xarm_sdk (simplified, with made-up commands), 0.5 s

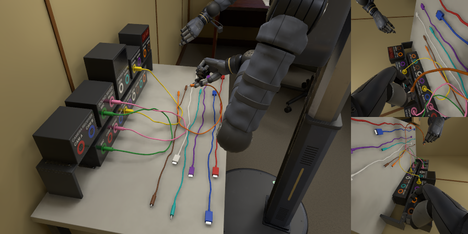R 542 -310 179, 74 16 -66, -21 98 0, 17, tips 15 24 124, 15 69 126, 6 44 74, -10 41 66, -21 40 59. L 339 60 179, 64 54 -55, -65 76 -1, 0, tips 12 -36 124, 18 -55 126, 6 -45 63, -10 -43 56, -22 -42 51. Base. Camera 90 866 673, 30 -73 -61, -92 -38 0
right.set_servo_cartesian([541.9, -309.7, 179.0, 180.0, 49.0, -168.1])
right.set_gripper_position(154)
right.move_thumb(15.0, 24.1, 124.1)
right.move_index(15.3, 69.2, 125.6)
right.move_middle(6.5, 43.7, 74.2)
right.move_ring(-9.6, 40.5, 65.9)
right.move_little(-20.9, 39.5, 59.3)
left.set_servo_cartesian([338.9, 60.5, 179.1, -178.6, 56.4, -138.1])
left.set_gripper_position(0)
left.move_thumb(12.5, -35.8, 124.2)
left.move_index(17.5, -55.2, 125.8)
left.move_middle(6.2, -44.9, 63.1)
left.move_ring(-10.1, -43.4, 55.7)
left.move_little(-21.9, -41.6, 50.8)
base.move(0.0, 0.0, 0.0)

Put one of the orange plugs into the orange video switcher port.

right.set_servo_cartesian([541.9, -310.0, 178.9, 180.0, 49.0, -168.2])
right.set_gripper_position(155)
right.move_thumb(15.6, 24.5, 124.1)
right.move_index(15.2, 69.4, 125.6)
right.move_middle(6.4, 43.6, 74.3)
right.move_ring(-9.7, 40.5, 65.4)
right.move_little(-21.5, 39.6, 58.7)
left.set_servo_cartesian([400.6, -48.6, 178.4, -179.5, 56.1, -151.8])
left.move_thumb(17.5, -51.8, 119.2)
left.move_index(19.1, -40.3, 119.7)
left.move_ring(-10.2, -43.6, 55.3)
left.move_little(-21.0, -41.7, 51.6)
